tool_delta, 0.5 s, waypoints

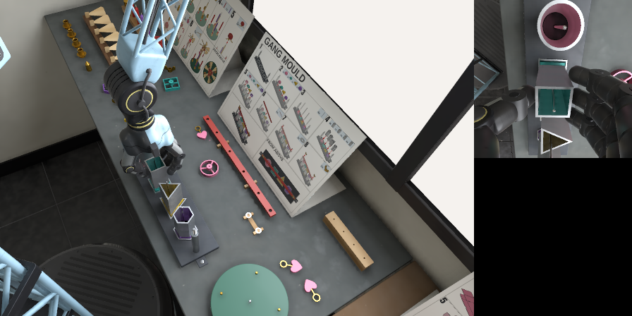R -164 800 530, 5 100 2, 86 -5 51, 39, tips 0 -32 176, 30 27 178, 0 30 178, -30 27 178. Camera 905, 5 82 57, 100 -6 0

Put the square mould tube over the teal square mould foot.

R500500511500500500484t500508499i500498499m500493498r500497500
